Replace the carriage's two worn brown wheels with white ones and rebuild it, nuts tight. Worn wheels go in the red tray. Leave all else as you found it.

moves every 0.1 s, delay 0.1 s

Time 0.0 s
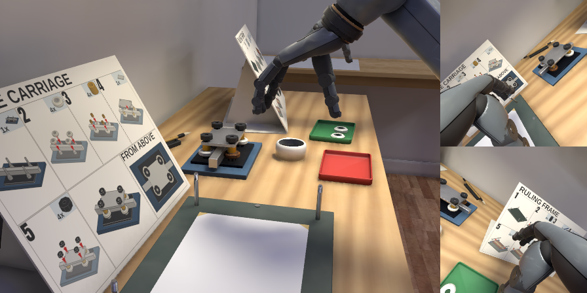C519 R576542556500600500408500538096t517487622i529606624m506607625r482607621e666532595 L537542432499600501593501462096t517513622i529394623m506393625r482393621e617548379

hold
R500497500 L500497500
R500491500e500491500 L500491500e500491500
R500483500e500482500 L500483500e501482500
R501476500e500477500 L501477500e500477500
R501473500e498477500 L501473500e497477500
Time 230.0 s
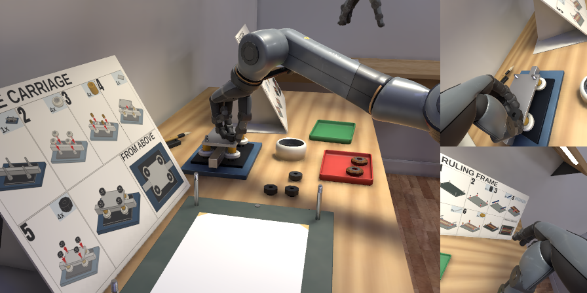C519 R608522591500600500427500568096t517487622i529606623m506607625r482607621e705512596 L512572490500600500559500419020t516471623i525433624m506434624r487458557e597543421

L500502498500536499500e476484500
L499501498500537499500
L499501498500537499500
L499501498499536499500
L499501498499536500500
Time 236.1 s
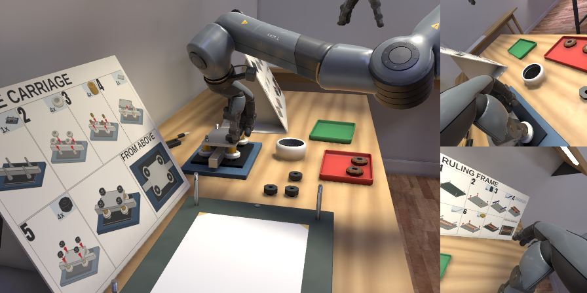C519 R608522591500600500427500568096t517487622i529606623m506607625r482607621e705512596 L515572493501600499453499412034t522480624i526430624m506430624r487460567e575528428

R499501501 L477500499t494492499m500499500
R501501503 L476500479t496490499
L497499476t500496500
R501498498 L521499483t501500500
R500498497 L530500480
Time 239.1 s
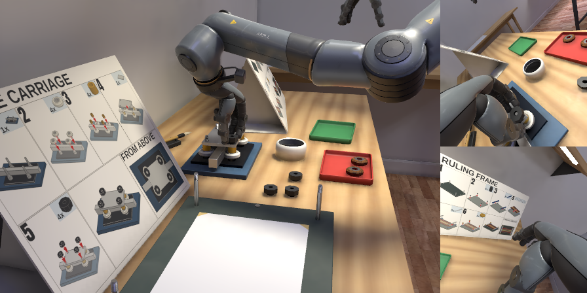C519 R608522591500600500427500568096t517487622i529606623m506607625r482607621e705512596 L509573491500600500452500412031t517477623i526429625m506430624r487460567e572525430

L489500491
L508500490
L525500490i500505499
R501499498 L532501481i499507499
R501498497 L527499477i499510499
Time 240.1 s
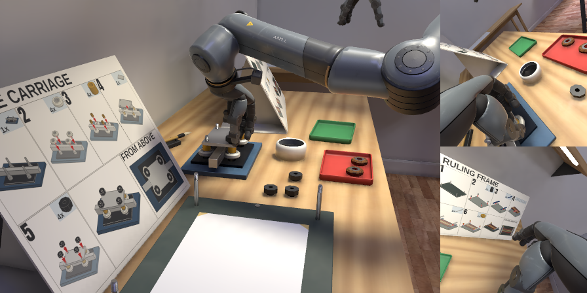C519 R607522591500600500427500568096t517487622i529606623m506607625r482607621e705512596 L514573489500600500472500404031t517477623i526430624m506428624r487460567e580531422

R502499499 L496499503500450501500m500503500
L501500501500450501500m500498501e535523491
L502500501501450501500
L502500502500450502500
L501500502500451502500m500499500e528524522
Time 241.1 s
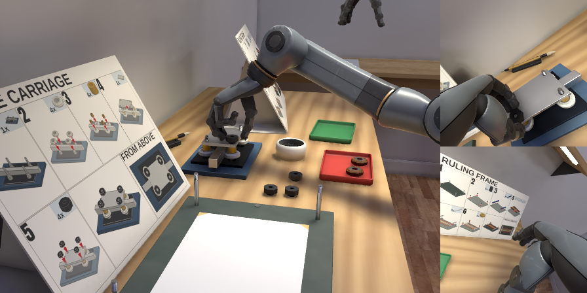C519 R608522591500600500427500568096t517487622i529606623m506607625r482607621e705512596 L512572490501600501600499503031t517477623i526430624m506429624r487460567e604551440

L501500501499490501500
L500500499
hold
hold
hold
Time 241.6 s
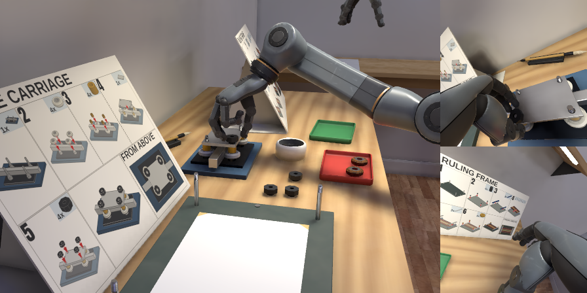C519 R608522591500600500427500568096t517487622i529606623m506607625r482607621e705513596 L512572490500600501598500520031t517477623i526430624m506429625r487460567e604551442

Lt500495500i500504500m500505500
L500500499
L499500499500501500500i500504500m500501500
L500500499500502499500t500496500i500504500m500499499
L500500500500506499500i500504500
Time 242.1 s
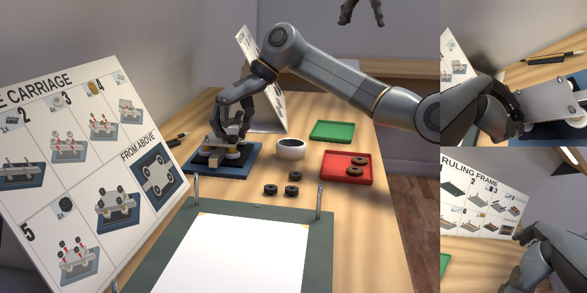C519 R608522591500600500427500568096t517487622i529606623m506607625r482607621e705513596 L511572490500600500598500519023t517473623i525434624m506432625r487460567e604551442

L500500500500513500500t500497500i500499500m500499500
L501502499500523500500t501494498i500503499m500504499r500500499
L501504498500534500500t501489496i500506498m500507498r500500497
L500506497500540499500t501484494i499509497m500510497
L500506497500542499500t501482494i499510497m500509497r500500497
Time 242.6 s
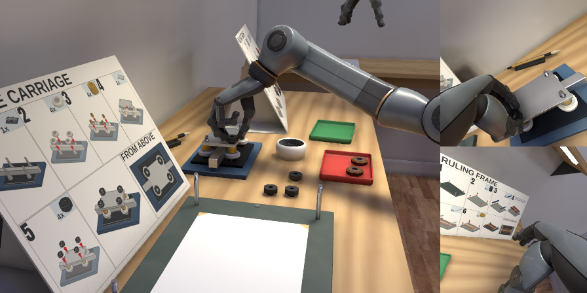C519 R608522591500600500427500568096t517487622i529606623m506607625r482607621e705513596 L512573490500600500597500476019t518469623i525435624m506433624r487459565e603549430

L500505497501542499500t501480493i499511497m500510497r500500497
L499505497501542499500t501477492i499512497m500511497r500500497
L499506497500536499500r500500497
L498506497500524499500i499511497r500500497
L498506498500516499500m500510496
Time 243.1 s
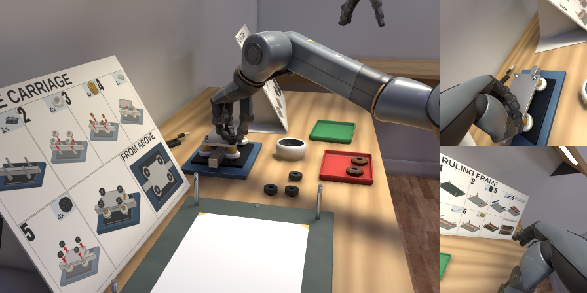C519 R608522591500600500427500568096t517487622i529606623m506607625r482607621e705513596 L512573490499600500557500418018t518469623i525436624m506434624r487459560e595540418

L498506498500514499500r500499497
L498506498500513499500
L498506498499513499500
L498506498499513499500r500499499
L498506498500513499500
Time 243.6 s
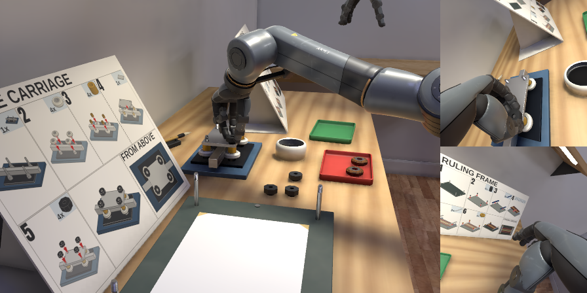C519 R608522591500600500427500568096t517487622i529606623m506607625r482607621e705513596 L512573490499600500533500406018t518469623i525436624m506434623r487458557e590536417

L498506498500513499500
L498507498499513499500
L497507498499513499500
L497506498499513499500
L498506498499513499500
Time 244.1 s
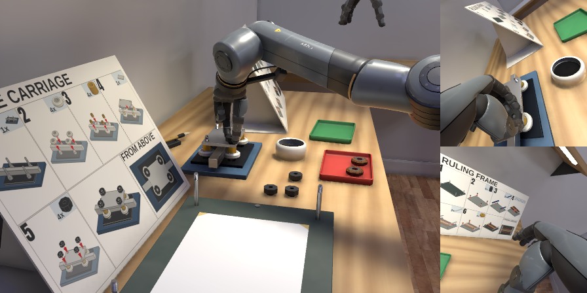C519 R608522591500600500427500568096t517487622i529606623m506607625r482607621e705513596 L512573490500600500512500401018t518469623i525436624m506434623r486458557e586534418

L497506498500513499500
L497506498500513499500
L498506499499513500500
L498506499499514500500
L497506499499514499500
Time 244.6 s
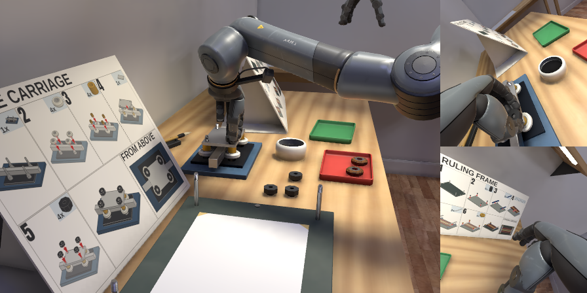C519 R608522591500600500427500568096t517487622i529606623m506607625r482607621e705513596 L512573490499600501487500401018t518469623i525436624m506434623r486458557e581531420

L497506499499513499500
L498506499499513500500
L498506499499513500500
L497506499499513499500
L498506499500513499500
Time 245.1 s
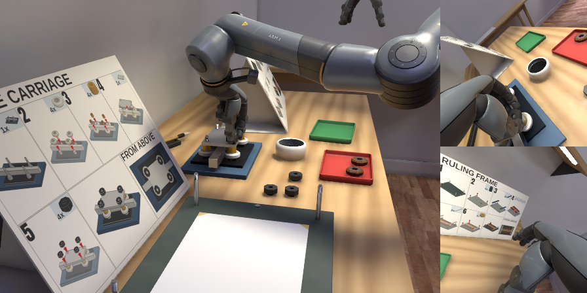C519 R608522591500600500427500568096t517487622i529606623m506607625r482607621e705513596 L512573490499600500460500409018t518469623i525436624m506433623r486458557e574527426

L498506499500513499500
L498506499499513500500t500478492
L498506499499513500500
L498506499499511500500
hold
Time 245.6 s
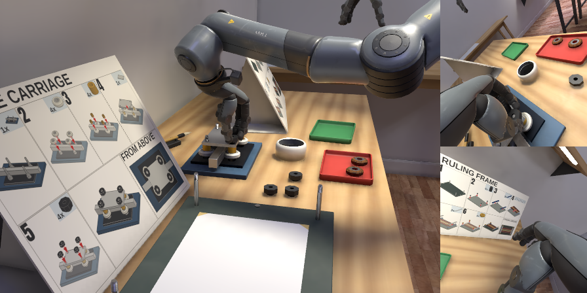C519 R608522591500600500427500568096t517487622i529606623m506607625r482607621e705513596 L512573490500600501439500421018t517469622i525436624m506433623r486458557e570524431

hold
L498499501t501483494i499508497m500508497
L498498503t500494498i500503499m500503499
L498499503t500501500i500499500m500500499
L499499502500499500500t500501500i500499500m500499500
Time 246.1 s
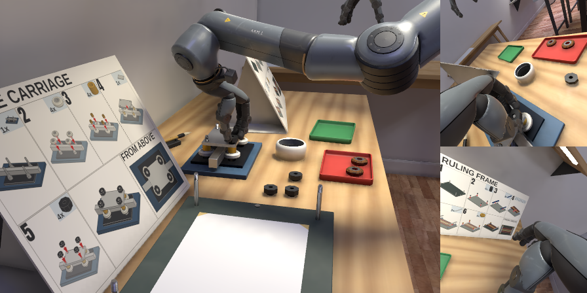C519 R608522591500600500427500568096t517487622i529606623m506607625r482607621e705513596 L512573490500600500437500423019t517469622i525435624m506433624r486458557e570523431

L499499502t500502500i500499500m500498500
L499499502500497500500t499502500i500498500m500498500
L499500501500482500500t499502500i500497500m500498500
L500502500500467500500t499502500m500499500
L502501500500460500500i500499500m500502500
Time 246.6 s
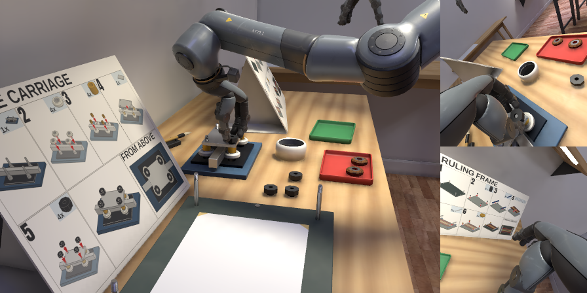C519 R608522591500600500427500568096t517487622i529606623m506607625r482607621e705513596 L511572490500600500446500416026t517473623i525432624m506430624r486458557e572525429

L502500500500457501500m500502500
L501500500500457501500t500501500r500500501
L501501501500458501500i500499500r500501502
L501501501500458501500t500501500m500499500r500501504e530520493
L501500501501460501500t501502501m500499501r500501505
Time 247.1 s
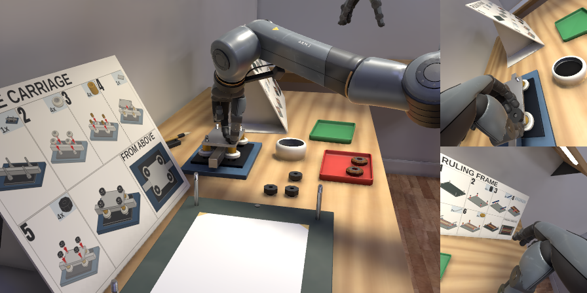C519 R608522591500600500427500568096t517487622i529606623m506607625r482607621e705513596 L511573490500600499523499403027t516475623i526431624m506431624r487458557e587534416

L501499501501475501500i500499500m500498501r500501506
Lr500501505
Lr500501504
hold
L500501500
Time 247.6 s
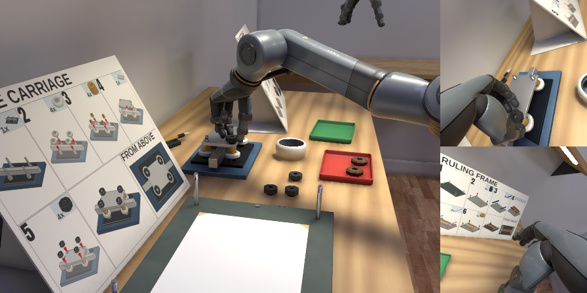C519 R608522591500600500427500568096t517487622i529606623m506607625r482607621e705513596 L512572490500600500558501418031t517477624i526430624m506429624r487460566e594539416

hold
hold
L501501500
hold
hold
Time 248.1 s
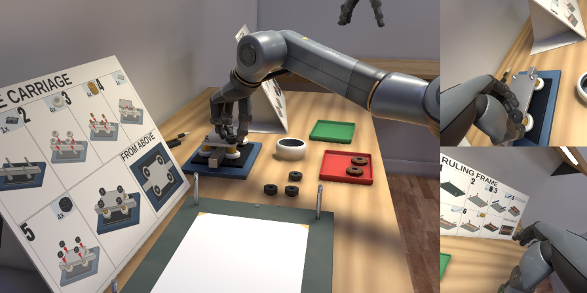C519 R608522591500600500427500568096t517487622i529606623m506607625r482607621e705513596 L512573490500600500557500418031t517477624i526430624m506429624r487460566e594539416

L500500500
hold
Lt500495500i500504500m500505500
hold
L499500499t500495500i500504500m500505500
Lt500501500i500504500m500501500
L500502500t500499500i500499500
L500504500t500489497i500504499m500505498r500500499
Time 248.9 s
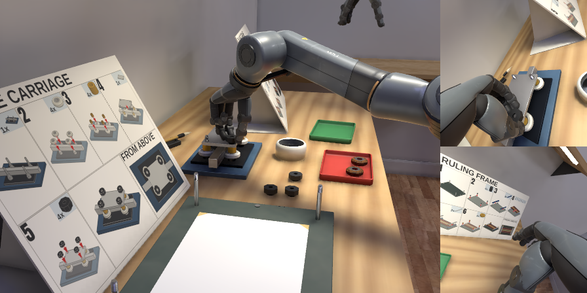C519 R608522591500600500427500568096t517487622i529606623m506607625r482607621e705513596 L512573490500600500557500418024t517474624i525434625m506433625r487460566e594539417

R500500500 L500505499t502479494i499508498m500509497r500500497
L500505500t502476492i499511497m500511496
L500506500t503475491i499512496m500512495r500500497
Lt503475491i499512496r500500497
hold
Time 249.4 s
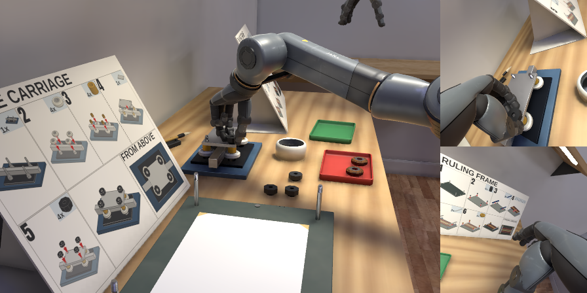C519 R608522591500600500427500568096t517487622i529606623m506607625r482607621e705513596 L512574490499600501557501418019t516471623i525435624m506435624r487460562e595540417

Lt504475491r500500497
L500506500
Lr500499497
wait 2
Lm500511496r500499499
L500506500499501499500
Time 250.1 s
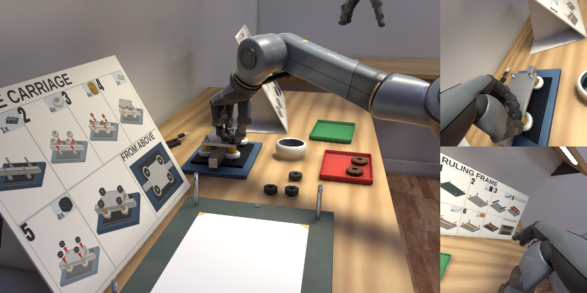C519 R608522591500600500427500568096t517487622i529606623m506607625r482607621e705513596 L512574490499600501557501418019t516471623i525435624m506435624r487459558e595540417

hold
Lr500499499
hold
L500506500500501499500
L500506500500502499500
L500506500499504499500
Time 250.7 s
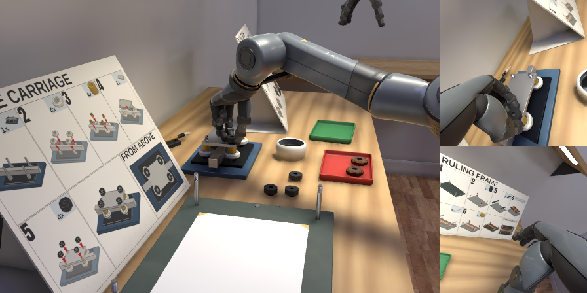C519 R608522591500600500427500568096t517487622i529606623m506607625r482607621e705513596 L512574490500600501556501417019t517471623i525435624m506435624r486457556e594539417

L500507500499506499500
L500506500499510500500
L500506499500512499500
L500506500500513499500
L500506500499513499500
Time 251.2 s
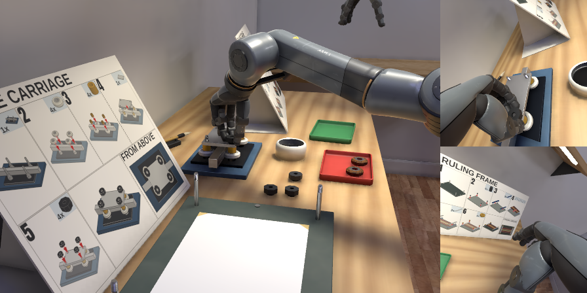C519 R608522591500600500427500568096t517487622i529606623m506607625r482607621e705513596 L511574490499600501540501408019t519471623i525434624m506436624r486457556e591537416

L500506500499513499500
L500506499499513499500
L501506499499513499500
L501506499499514499500
L500507499500514499500
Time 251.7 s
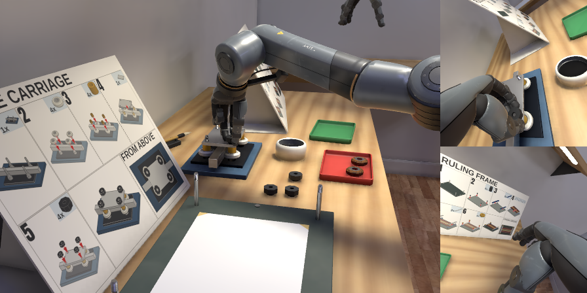C519 R608522591500600500427500568096t517487622i529606623m506607625r482607621e705513596 L511574490500600500519500402019t519470623i525434624m506436624r486457556e587534416

L501506499500513500500t500476491i499513496m500510496
L501506499499513500500
L500506499499513499500
L500506499499513499500
L501506499499512499500t498476491
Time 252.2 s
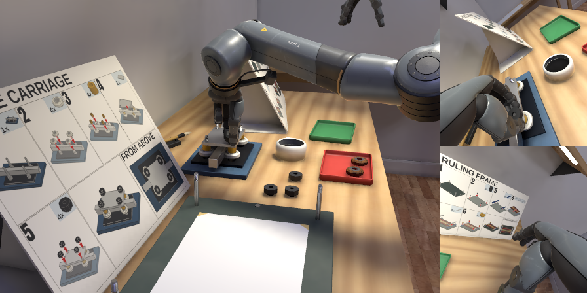C519 R608522591500600500427500568096t517487622i529606623m506607625r482607621e705513596 L511574490500600501496501400018t520470623i525434624m506436624r486457556e582531418

L501506499499509500500
L501506499499506500500
L499501500500500500500
hold
L499501500500499500500
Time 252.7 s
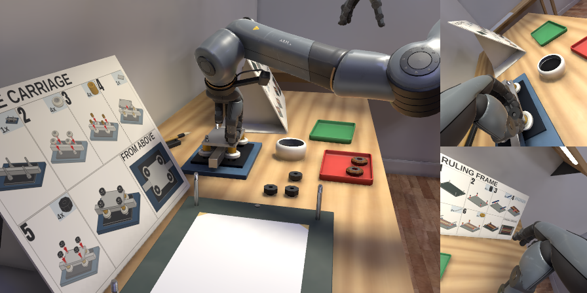C519 R608522591500600500427500568096t517487622i529606623m506607625r482607621e705513596 L511574490500600501487501401018t519470623i525434624m506436624r486457556e580530420

hold
hold
L499501500500507500500
L499501500500513500500t499471488i499516495m500512495
L499501500500514500500t499470488i499517495m500513495
L499500500500514500500t499470487
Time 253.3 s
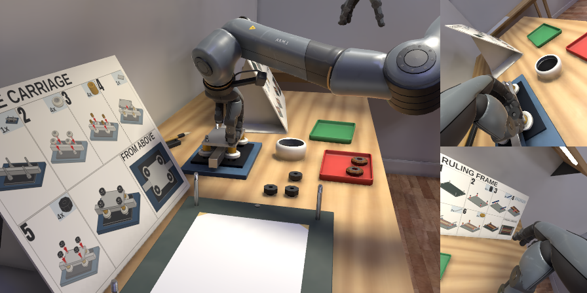C519 R608522591500600500427500568096t517487622i529606623m506607625r482607621e705513596 L511574490500600501478501402018t519470623i525434624m506436624r486457556e578529421

L499500500500509500500
Li499518494
hold
hold
L500497501499500500500t500485495i499509497m500507497
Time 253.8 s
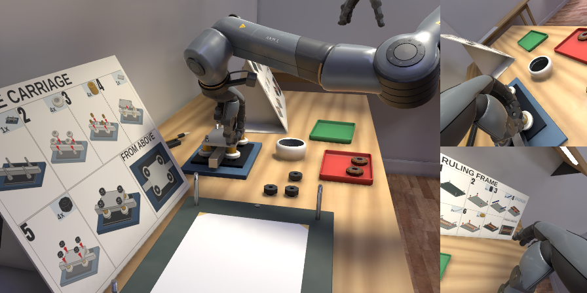C519 R608522591500600500427500568096t517487622i529606623m506607625r482607621e705513596 L511574490500600501466501406018t517469623i525433624m506436624r486457556e576527424

L500494501498500500500t501500500i500501500m500501500
L500494501t500501500i500499500m500499500
Lt499501500i500499500m500498500
Lt499501500i500498500m500498500
L501499500500497500500t500501500i500498500m500497500
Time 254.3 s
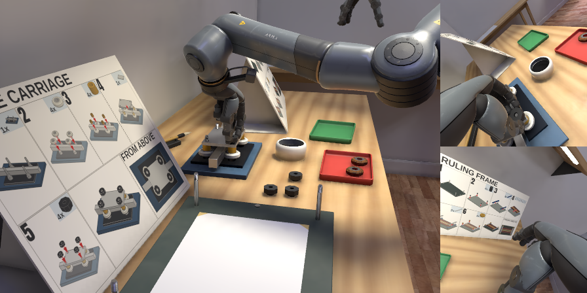C519 R608522591500600500427500568096t517487622i529606623m506607625r482607621e705513596 L511572490500600500466500406023t517472623i526431625m506434624r486457556e575526424

L500501500500482500500t500503500i500497500m500497500
L500502500500466500500i500499500
L502501500500458501500i500501500
L502500500500456501500t500502500i500501500m500499500r500501504
L502500501500456501500m500499500r500502506e530520493
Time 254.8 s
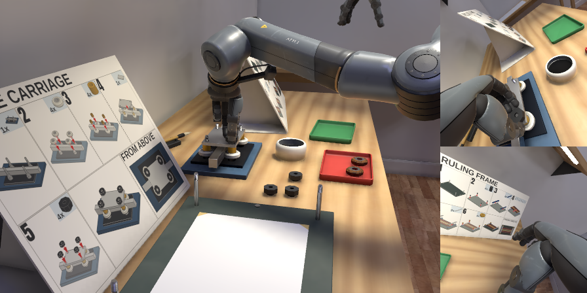C519 R608522591500600500427500568096t517487622i529606623m506607625r482607621e705513596 L511572490500600499509499400029t517475623i526429625m506431624r486457556e583531417

L501500502500459501500r500503507
L500500502501474501500t500501500m500499500r500501506
Lr500500504
hold
Lr500500501
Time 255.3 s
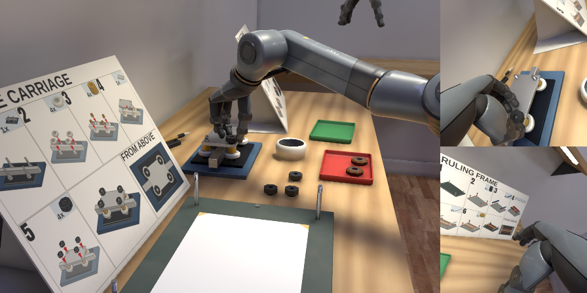C519 R608522591500600500427500568096t517487622i529606623m506607625r482607621e705513596 L511572490500600500561500421030t517477623i526430625m506429625r487460565e594538416

Lt500498500i500503500m500503500r500500501
L501500499t500496500i500505500m500505500
Lm500505500
L501500499t500497500i500505500m500505500
Lt500497500i500500499m500504500
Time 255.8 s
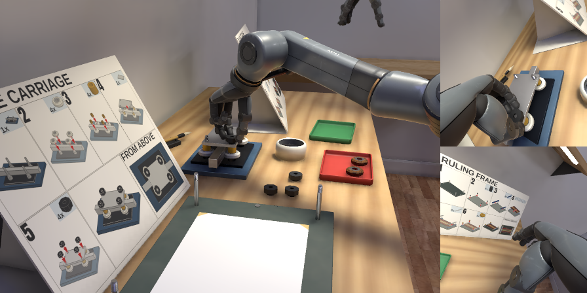C519 R608522591500600500427500568096t517487622i529606623m506607625r482607621e705513596 L511572490500600500561500421023t517474623i525433625m506434625r487460567e594538415

L501502500t500492498i500505498m500504498r500500499
L501504500t501483495i499510497m500508496r500500497
L501505499t503475491i499514496m500512494
L501506499r500500497
L500506500499501499500i499514496r500500497
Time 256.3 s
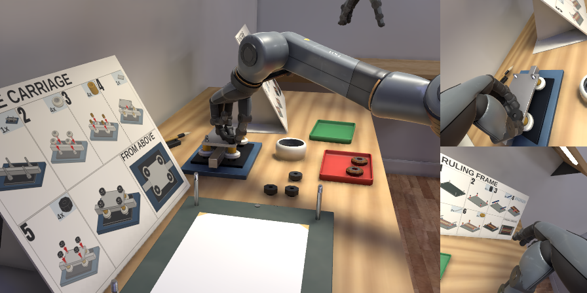C519 R608522591500600500427500568096t517487622i529606623m506607625r482607621e705512596 L512573490500600500561501421019t516471623i525434624m506435624r487460564e594538415

L500506500499501499500r500500497
Lm500511496r500500497
L501506499500501499500
L501506499500503499500t504476492r500499497
L501506499499505499500
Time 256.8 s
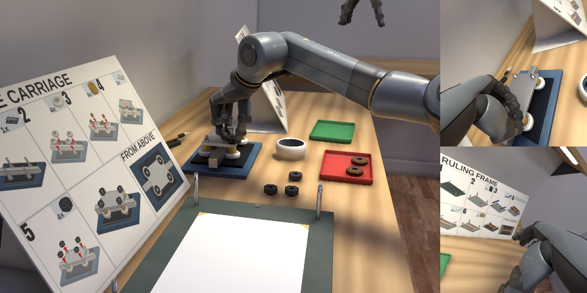C519 R608522591500600500427500568096t517487622i529606623m506607625r482607621e705513596 L511573490500600500558501419019t517471623i525435624m506436623r487459559e594538415

L500507499499508499500
L501507499500511499500r500499499
L501506499500513499500
L501506499499514499500
L501506499499514499500
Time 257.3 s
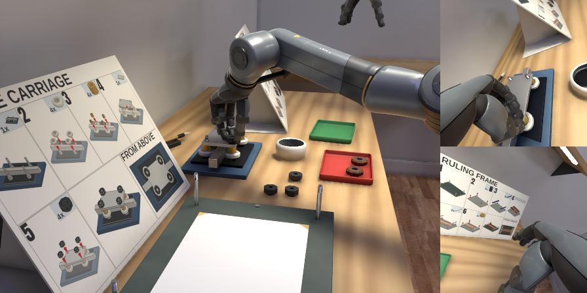C519 R608522591500600500427500568096t517487622i529606623m506607625r482607621e705513596 L511573490499600500541500409018t520470623i525434624m506437623r487458557e590535414

L501506499500513499500t499477492i499515496r500499499
L501506499500510499500
L501506499499507499500
L502506499499505499500
L502506499499505499500
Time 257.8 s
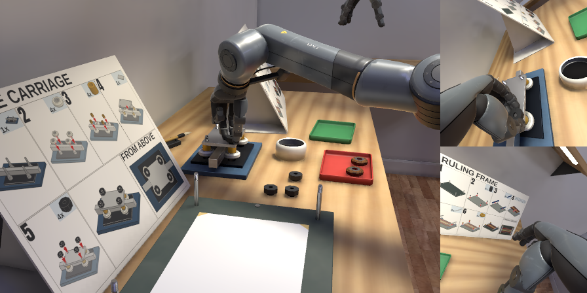C519 R608522591500600500427500568096t517487622i529606623m506607625r482607621e705513596 L511573490499600500526500404018t520470623i525434625m506437623r486457556e587533414

L499501500500499500500t497477492
hold
hold
L499501500500501500500
hold
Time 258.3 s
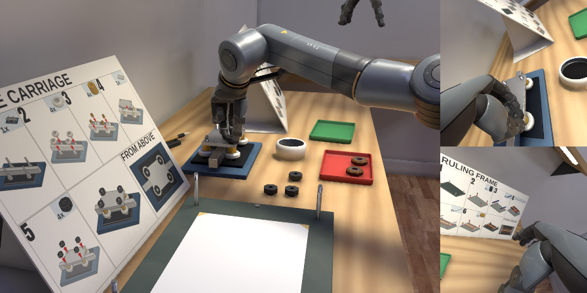C519 R608522591500600500427500568096t517487622i529606623m506607625r482607621e705513596 L511573490499600500527500404018t519470623i525434625m506437624r486457556e587533414

L499501500500502500500t498473489i499517494m500511495
L499501500500507500500t498471488i499518494m500512495
L499501500500512500500t498470488m500513495
L499501500500510500500
hold
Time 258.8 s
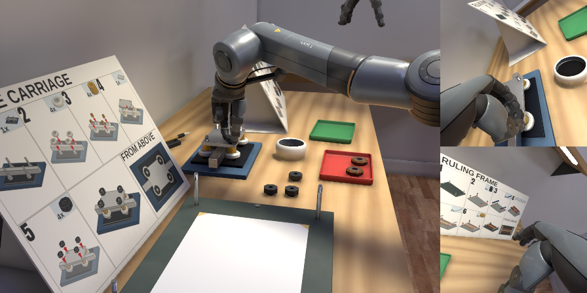C519 R608522591500600500427500568096t517487622i529606623m506607625r482607621e705513596 L511573490499600501515501401018t519470623i525434625m506437624r486457556e585531415

Lt498470487
hold
hold
L499501500499505500500
L499501500499509500500
L499501500500507500500
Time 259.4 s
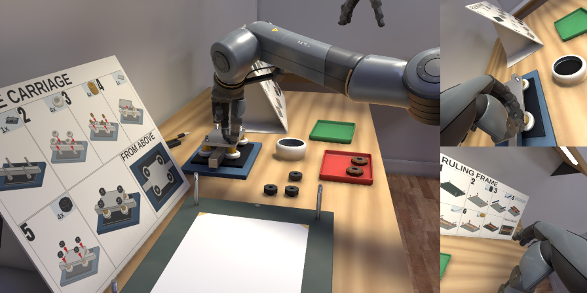C519 R608522591500600500427500568096t517487622i529606623m506607625r482607621e705513596 L511573490499600500510500401018t519470623i525434625m506437624r486457556e583531416

hold
hold
L500500500499501499500t498477492i499514496m500509496
Lt499492498i500505499m500503499
L501500500t500501500i500499500m500499500
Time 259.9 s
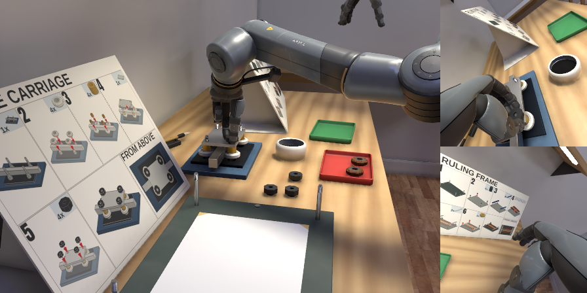C519 R608522591500600500427500568096t517487622i529606623m506607625r482607621e705513596 L511573490500600500506500400018t519470623i525434625m506437624r486457556e583530416

L501500500t500501500i500499500
Lt499501500i500499500m500498500
L501500500500504500500t499502500i500498500m500497500
L501501500500522500500t499504500i500496500m500494500r500501502
L500501500500537500500t499505500m500494500r500501505
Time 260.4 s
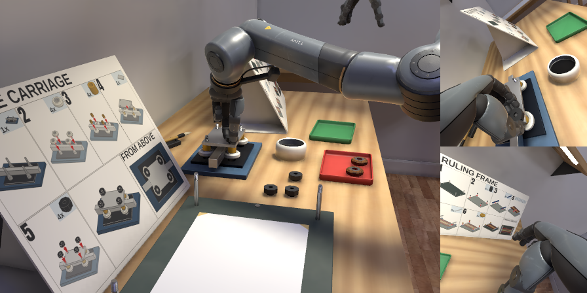C519 R608522591500600500427500568096t517487622i529606623m506607625r482607621e705513596 L511573490500600500499500400025t519473623i526431625m506433624r486457556e580529418

L499499500500527500500t499503500i500499499m500495500r500501505
L499499500500510499500m500498500r500501505
Lt499500500i500501500r500501505
L501499500500500500500m500501500r500501504
Lt499498500i500501500m500502500r500501503
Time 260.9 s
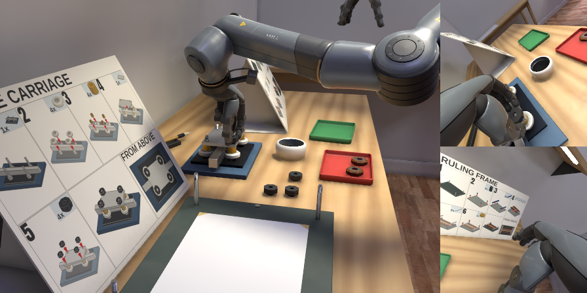C519 R608522591500600500427500568096t517487622i529606623m506607625r482607621e705513596 L511573490500600500467500405032t517477623i526429624m506428624r487459563e575526422

Lt500496500i500505500m500507500
L499500500m500504500r500500501
Lt500497500i500505500m500504500
Lt500497500i500501500m500504500
Lt500497500
Lt500495499i500505499m500502499
